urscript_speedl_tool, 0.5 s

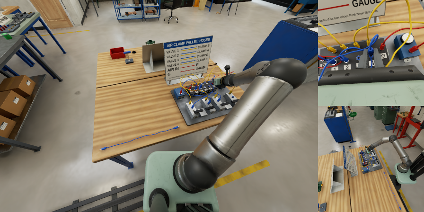R 439 591 657, -13 69 71, 98 -1 19, 13. Base. Head 0 55. Camera 715, 0 82 58, 100 0 0

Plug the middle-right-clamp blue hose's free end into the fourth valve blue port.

speedl(in_tool([-0.017, 0.001, 0.017, 0.01, 0.00, -0.01]), a=5)
rq_move(254)
set_base([0.000, 0.000, 0.000])
set_head([0.00, 0.00])
